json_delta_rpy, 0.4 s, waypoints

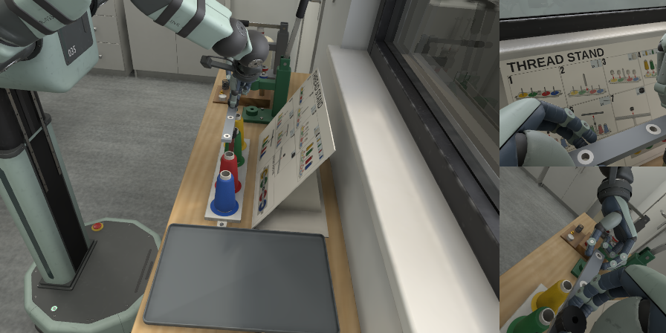R 497 -3 1007, -17 1 -98, 5 100 1, 22, tips 12 22 104, 20 57 105, 5 57 105, -9 34 55. L 496 131 992, -1 -71 -70, -100 1 0, 22, tips 12 -22 104, 20 -57 105, 6 -56 105, -8 -34 55. Base. Camera 558 -788 1430, -1 78 -62, 100 6 7

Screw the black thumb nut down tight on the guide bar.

{"right": {"position": {"x": -2.0, "y": -0.5, "z": 0.3}, "rotation": {"roll": -0.5, "pitch": 0.2, "yaw": -52.2}, "grip": 0.06, "thumb": {"thumb_x": 2.5, "thumb_y": 21.3, "thumb_z": -6.8}, "index": {"index_x": -1.0, "index_y": -9.9, "index_z": -3.1}, "middle": {"middle_x": -0.7, "middle_y": -11.0, "middle_z": -4.0}, "ring": {"ring_x": 0.0, "ring_y": 0.0, "ring_z": -2.8}}, "left": {"position": {"x": -0.5, "y": -1.3, "z": 0.6}, "grip": 0.28, "thumb": {"thumb_x": -0.2, "thumb_y": 0.2, "thumb_z": 0.0}, "index": {"index_x": 0.5, "index_y": 0.1, "index_z": 0.1}, "middle": {"middle_x": 0.0, "middle_y": -0.1, "middle_z": 0.0}, "ring": {"ring_x": -0.2, "ring_y": 0.0, "ring_z": -0.5}}, "base": {"forward": -0.1, "left": 0.1, "turn_left": 0.0}}
